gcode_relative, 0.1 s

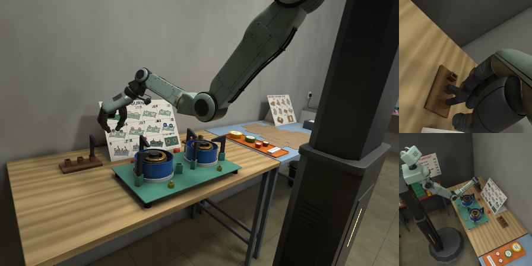R 700 222 187, 28 -5 -96, 21 98 1, 18, tips 20 38 149, 31 75 150, 8 75 150, -13 48 80. Base. Camera -247 589 503, 70 -65 -30, -66 -75 10

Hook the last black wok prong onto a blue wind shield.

G91 G1 X13.6 Y14.5 Z-3.7 A-0.3 B-0.9 C2.3 S18.5
